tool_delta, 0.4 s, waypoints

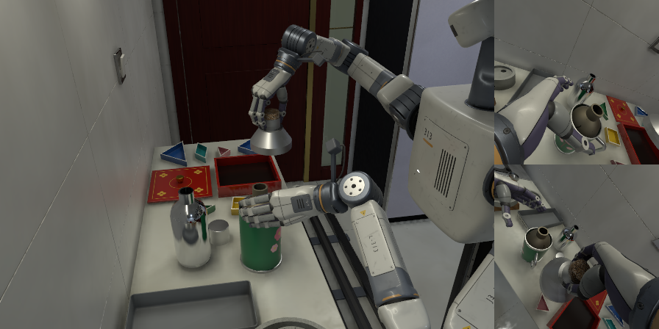R 48 420 1011, 0 100 0, -84 -1 -54, 42, tips 15 17 124, 24 74 125, 6 74 125, -10 43 56, -22 42 51. L 36 512 777, -36 48 80, 91 0 42, 96, tips 15 25 115, 21 -119 116, 4 -120 117, -13 -120 114, -28 -117 93. Base. Camera 750, -2 48 88, 100 4 0

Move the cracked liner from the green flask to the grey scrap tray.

R485485499500500504485t502528493i498486497m500486496r499500501l501499501 L519501493499492500500t501500500m500500500r500500499l500501500 B500500500
